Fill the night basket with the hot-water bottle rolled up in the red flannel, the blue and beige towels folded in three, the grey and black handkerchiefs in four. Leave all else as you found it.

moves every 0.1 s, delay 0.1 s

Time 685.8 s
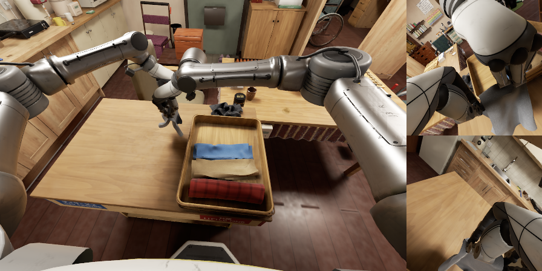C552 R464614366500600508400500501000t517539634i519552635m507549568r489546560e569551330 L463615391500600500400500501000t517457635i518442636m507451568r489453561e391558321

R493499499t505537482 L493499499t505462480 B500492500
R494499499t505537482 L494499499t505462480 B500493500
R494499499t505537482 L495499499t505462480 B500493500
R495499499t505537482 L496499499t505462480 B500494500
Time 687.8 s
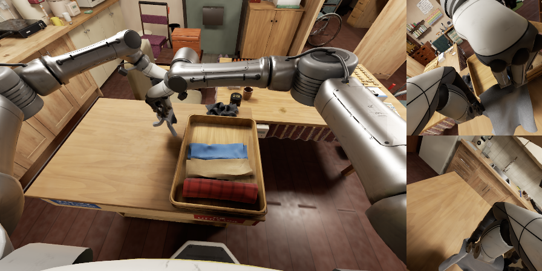C552 R458614366500600508400500501000t517539634i519552635m507549568r489546560e564552330 L458615392500600500400500501000t517457635i518442636m507451568r489453561e389558320

Rt505537482 Lt505462480
Rt505537482 Lt505462480
Rt505537482 Lt505462480
Rt505537482 Lt505462480
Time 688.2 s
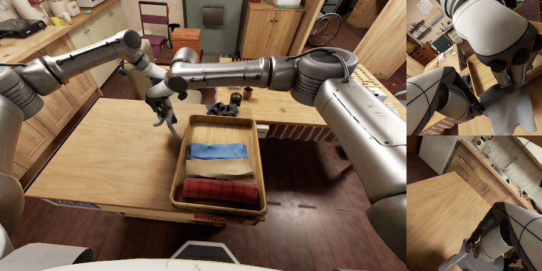C552 R458614366500600508400500501000t517539634i519552635m507549568r489546560e564552330 L458615392500600500400500501000t517457635i518442636m507451568r489453561e389558320

Rt505537482 Lt505462480
Rt505537482 Lt505462480
Rt505537482 Lt505462480
Rt505537482 Lt505462480
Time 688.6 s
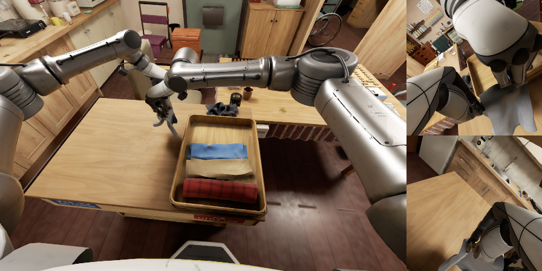C552 R458614366500600508400500501000t517539634i519552635m507549568r489546560e564552330 L458615392500600500400500501000t517457635i518442636m507451568r489453561e389558320

Rt505537482 Lt505462480
Rt505537482 Lt505462480
R502500498t505537482 L502500498t505462480
R503502498t505537482 L504502498501501500500t505462480
R505504499501501500500t505537482 L506504498502501500500t505462480
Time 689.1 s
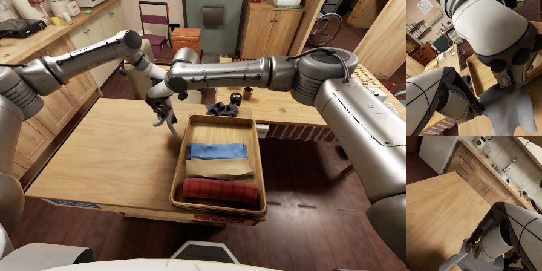C552 R459615366500600508400500501000t517539634i519552635m507549568r489546560e565552330 L459615391500600501400500502000t517457635i518442636m507451568r489453561e389559320

R507506499501502500500t505537482 L508506498502501500500t505462480
R508508498501502500500t505537482 L510507498502501500500t505462480
R509509498t505537482 L512508498503502500500t505462480
R511509498501501500500t505537482 L513509498503502500500t505462480
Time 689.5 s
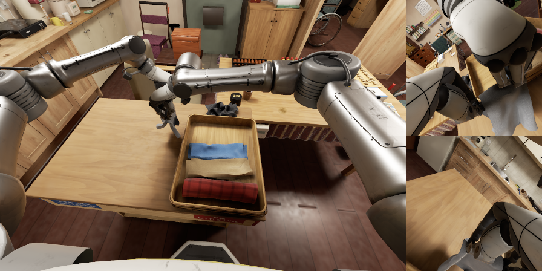C552 R462619366500600510400500503000t517539634i519552635m507549568r489546560e568554330 L462619391500600504400500504000t517457635i518442636m507451568r489453561e390561321

R512508499502502500500t505537482 L514508498503501500500t505462480
R513508498t505537482 L514507497503501500500t505462480
R513507497501501500500t505537482 L515506497503501500500t505462480
R514505498501501500500t505537482 L515506497503501499500t505462480
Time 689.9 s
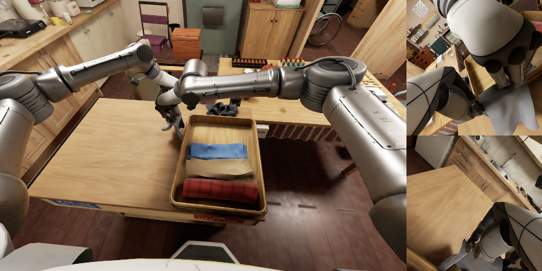C552 R467622366501599512400500505000t517539634i519552635m507549568r489546560e573557329 L468622391500600508400500505000t517457635i518442636m507451568r489453561e392564321

R515504498502501501500t505537482 L515504498503501499500t505462480
R515504497t505537482 L516503497t505462480
R516503497501501502500t505537482 L517502497502500500500t505462480
R517502497501501503500t505537482 L517502497503500500500t505462480e510502506
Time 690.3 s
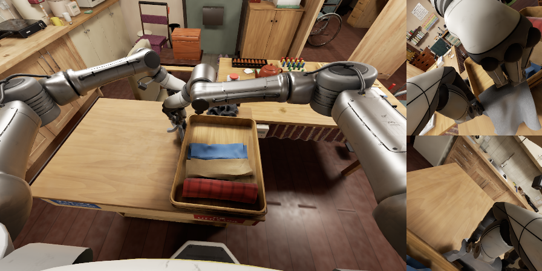C552 R473624365499599514400498506000t517539634i519552635m507549568r489546560e580559328 L475625391501599511400500506000t517457635i518442636m507451568r489453561e394566322

R517502498502500503500t505537482 L516502498t505462480e510499506
R516502497502500503500t505537482 L516502497502500500500t505462480e510503505
R516504497501500503500t505537482 L516503497t505462480e511505505
R516504498501500503500t505537482 L516503497502500500500t505462480
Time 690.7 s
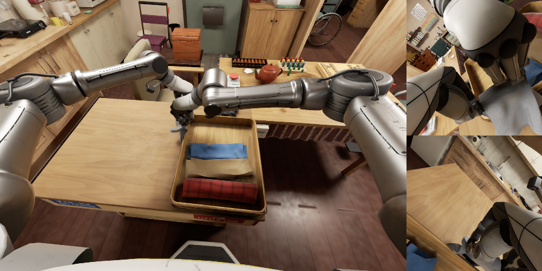C552 R480626365494599516400493507000t517539634i519552635m507549568r489546560e588562325 L481626390501599514400500506000t517457635i518442636m507451568r489453561e397566324

R516504498501500503500t505537482 L516503498502500501500t505462480
R516504497502500503500t505537482e516505493 L516504497502500502500t505462480
R516505497502500503500t505537482e515505493 L516505497502500502500t505462480
R516506497501500503500t505537482e514506493 L516505498502500502500t505462480
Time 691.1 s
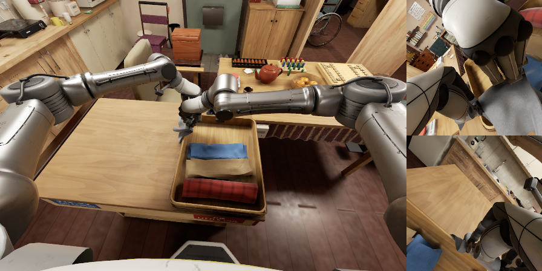C552 R486628365490598519401489506000t517539634i519552635m507549568r489546560e596564322 L488628390498599516400497506000t517457635i518442636m507451568r489453561e401567326

R516506497501501503500t505537482e515507492 L516505498502500503500t505462480
R515507497501501503500t505538482 L515505498501500504500t505462480i508541476
R515506498501500503500t505538482 L515506497501500503500t505462480
R515507498501500503500t505538482 L514507497501500503500t505462480
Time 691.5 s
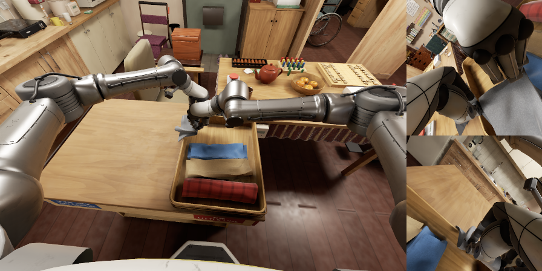C552 R493631364485597520402484507000t517538634i519551634m507549568r489546560e603567318 L494631390494598518400492506000t517457635i518442636m507451568r489453561e407568329

R514507498500500504500t505538481i508465477 L514506498501500503500t505462480
R514508497500500504500t505537481 L514507498501501504500t505462480
R514509498500500504500t505538481 L514508498501500504500t505462480
R513509498500500504500t505538481 L513509498500500504500t505462480
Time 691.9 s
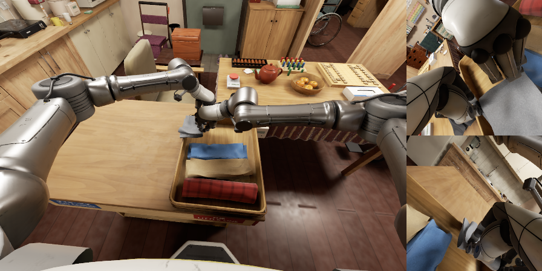C552 R498635364480596520403478507000t517538634i519551634m507549568r489546560e608570314 L500635390488598519401487506000t517457635i518442636m507451568r489453561e413569331

R513510498501500504500t505538481 L513509497500500504500t505462480
R512510497501500504500t505538481 L512509498501500503500t505462480
R512510497500500504500t505538481 L512510498501500503500t505462480
R511510498500500504500t505538481 L512510498501500503500t505462480
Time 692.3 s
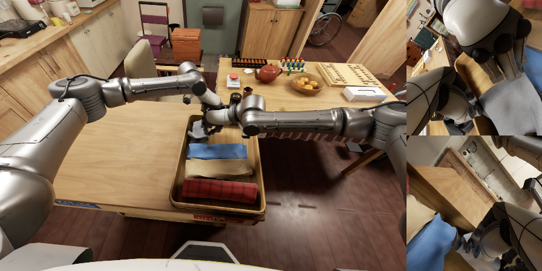C552 R504639364474594521404472506000t517538634i519551634m507549568r489546560e613571311 L506640389483597519402482507000t517457635i518442636m507451568r489453561e420571332

R511511498500500504500t505538481 L511510498501500503500t505462480
R511511498501500504500t505538481 L511510498500500503500t505462480
R511510498501500504500t505538481 L511510498500500503500t505462480
R510511497500500503500t505538481e502499499 L511511498501500503500t505462480
